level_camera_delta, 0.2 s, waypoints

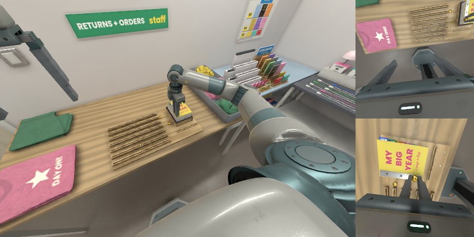R -9 543 534, 0 100 0, 45 0 -89, 20. L -325 184 209, 0 100 0, 89 0 46, 128. Base. Camera 1463, 0 75 66, 100 0 0

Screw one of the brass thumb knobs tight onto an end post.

R502500499499501500515 L500500500 B500500500
